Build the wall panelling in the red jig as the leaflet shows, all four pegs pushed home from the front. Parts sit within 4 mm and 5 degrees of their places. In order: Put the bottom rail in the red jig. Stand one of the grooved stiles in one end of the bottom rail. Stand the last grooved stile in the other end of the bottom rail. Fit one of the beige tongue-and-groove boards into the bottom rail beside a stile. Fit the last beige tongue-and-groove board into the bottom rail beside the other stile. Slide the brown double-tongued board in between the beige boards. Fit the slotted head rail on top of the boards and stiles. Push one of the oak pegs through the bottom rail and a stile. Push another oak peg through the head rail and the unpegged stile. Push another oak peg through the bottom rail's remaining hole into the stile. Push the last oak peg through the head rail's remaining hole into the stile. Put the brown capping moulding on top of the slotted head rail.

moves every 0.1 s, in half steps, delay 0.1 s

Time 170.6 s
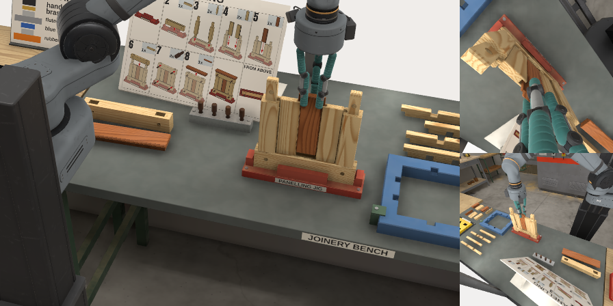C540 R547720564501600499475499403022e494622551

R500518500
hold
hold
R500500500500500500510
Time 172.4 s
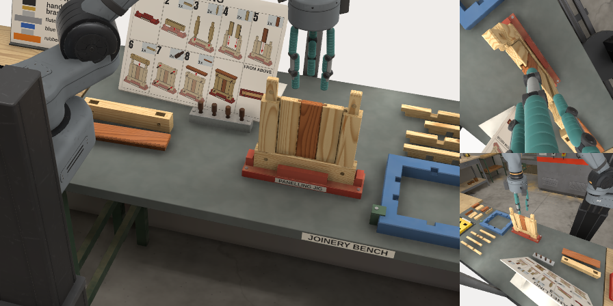C540 R542702566507600498495498400053e480609552

R428458532488452487500
R423474535486452487500
R421484539486452487500
R418492540484452489500
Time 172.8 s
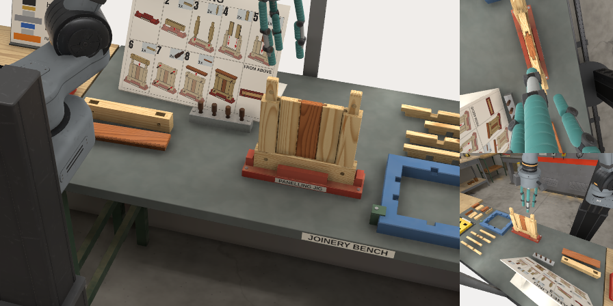C540 R528694573518598495526490404053e463601554

R417498538482454490500e412484523
R416506540482454490500
R414510542480454490500
R414514542478454489500
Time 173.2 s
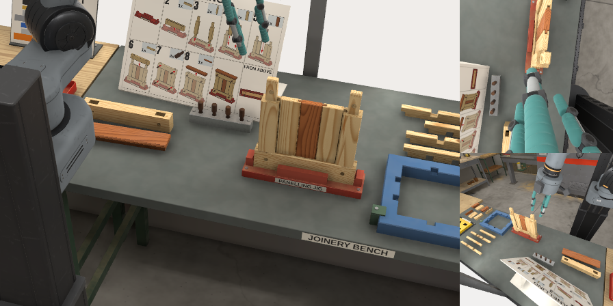C540 R510693581530595492557476422053e443597558

R414518540478456489500
R414524542477456491500
R414528542475456491500
R414534542473456492500
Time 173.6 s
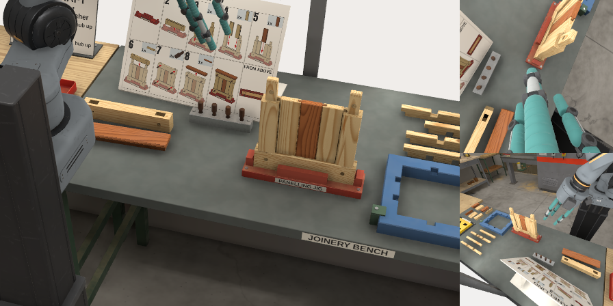C540 R488698591543590489578457455053e425596564

R414538542471458492500
R414540540471458492500
R416544540471460492500
R419548538471462492500
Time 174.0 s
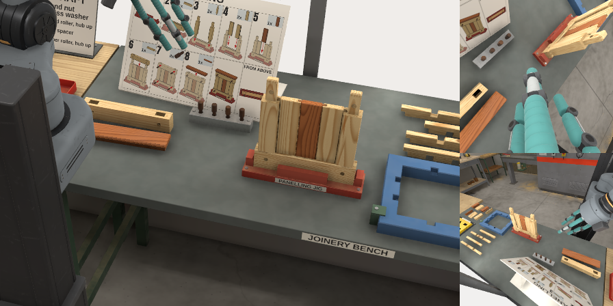C540 R472705599552584486584446488053e417599573

R421552537469462494500
R425558536469462494500
R428562534469464494500
R432568533468466496500
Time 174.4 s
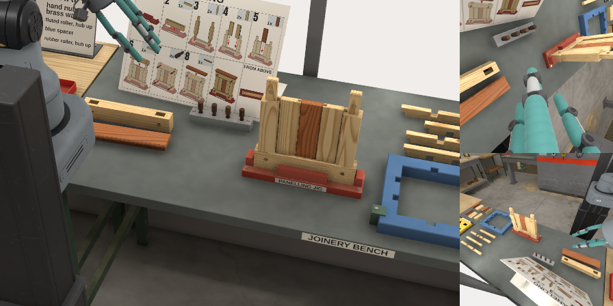C540 R455717607562577483578443526053e405609589

R437572530468468496500
R445580528468470496500
R452586525470472498500
R466588517474476499500
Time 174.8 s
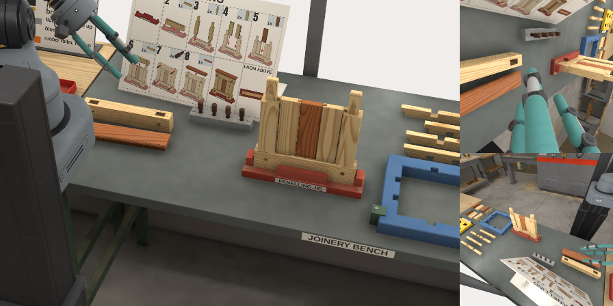C540 R441732614570569480565450557053e391627605

R480584510478480498500
R491568506486486499500
R495546505492490500500
R498522502
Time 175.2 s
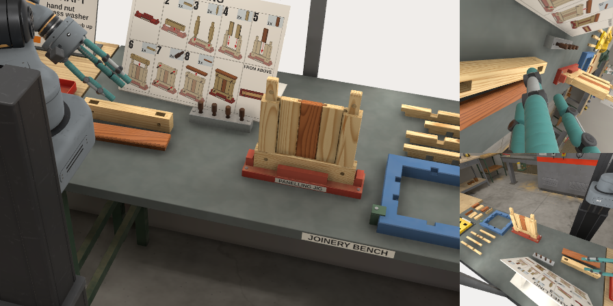C540 R435750616575563479554460574053e384648612

R500506500500498502500
hold
hold
R513512497
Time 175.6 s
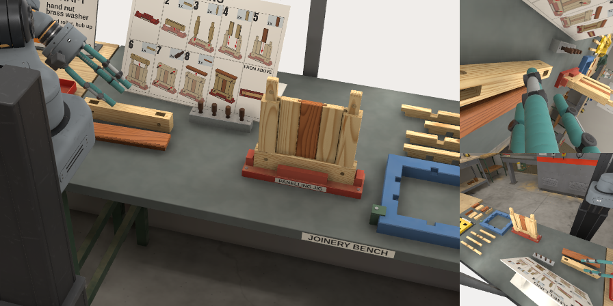C540 R435753617575563480553462576053e384651613

R526524493
R528528491500502500500
R522530494
R513532497
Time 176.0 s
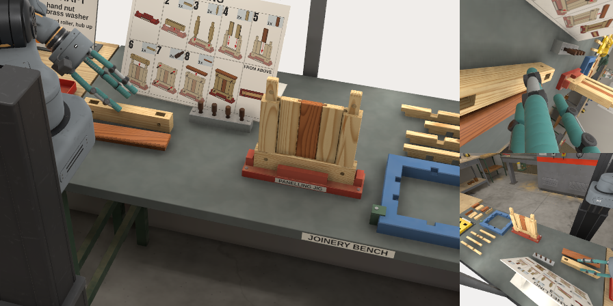C540 R440758615575563479553462576053e388655614

R508530500
R506528499
R504526499
R502514498
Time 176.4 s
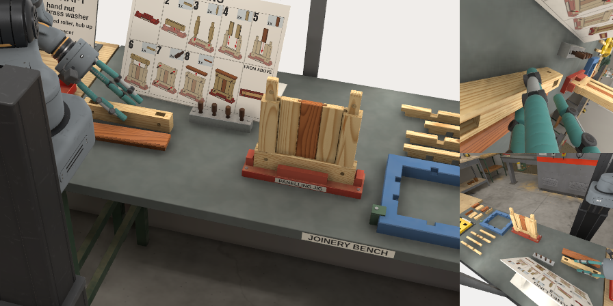C540 R442764615575563479553462575053e389660615

R500504500
hold
R500500500500500500481
hold
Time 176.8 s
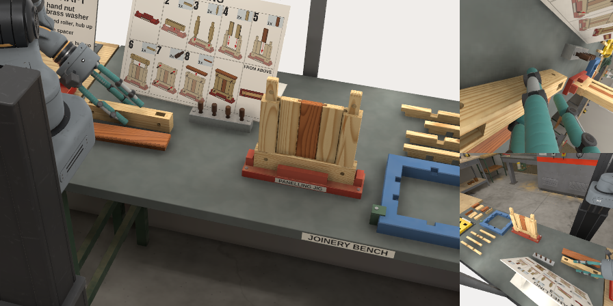C540 R442766615575563479553462575052e389662615

hold
hold
hold
R500500500500500500495
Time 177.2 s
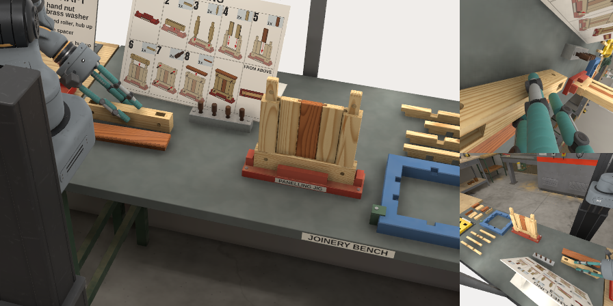C540 R442766615575563479553462575037e389662615

R500496500
R500476500
R500452500
R498442498
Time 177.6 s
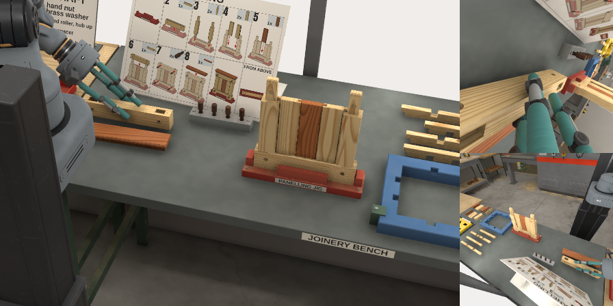C540 R442762615575563480553462576036e389660615

R500446498
R500468500
R500488500
hold
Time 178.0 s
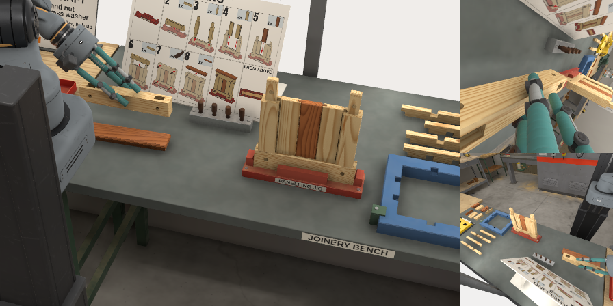C540 R442753615575563479553462575036e389650614

hold
R504478499
R511452496
R523430488
